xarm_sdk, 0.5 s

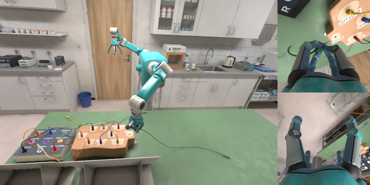R 398 -125 1343, -1 0 -100, 0 100 0, 126, tips 0 -73 123, 72 0 123, 0 72 123, -72 0 123. L 216 751 1049, -1 -14 -99, 99 17 -3, 3, tips 0 1 121, 14 0 121, 0 -15 122, -6 0 123. Base. Camera 277 1350 1625, -10 -88 -47, -100 9 5
right.set_servo_cartesian([398.3, -124.6, 1343.3, -180.0, -0.3, -179.8])
right.set_gripper_position(850)
right.move_thumb(0.0, -72.6, 123.2)
right.move_index(72.4, 0.0, 123.3)
right.move_middle(0.0, 72.4, 123.3)
right.move_ring(-72.4, 0.0, 123.3)
left.set_servo_cartesian([216.5, 751.4, 1048.7, -178.2, 7.9, 99.8])
left.set_gripper_position(18)
left.move_thumb(0.0, 1.2, 120.7)
left.move_index(13.6, 0.0, 121.4)
left.move_middle(0.0, -15.0, 121.8)
left.move_ring(-6.1, 0.0, 122.8)
base.move(0.0, 0.0, 0.0)

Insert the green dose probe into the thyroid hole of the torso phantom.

right.set_servo_cartesian([398.4, -125.1, 1343.1, -180.0, -0.4, -179.8])
right.move_thumb(0.0, -72.5, 123.2)
right.move_middle(0.0, 72.3, 123.3)
left.set_servo_cartesian([241.0, 705.7, 1086.4, -159.8, -17.3, 74.5])
left.set_gripper_position(0)
left.move_thumb(0.0, -19.9, 103.6)
left.move_index(-16.4, -2.0, 98.4)
left.move_middle(-2.0, 18.0, 95.8)
left.move_ring(27.2, 0.0, 91.6)
base.move(-0.1, 0.0, 0.0)
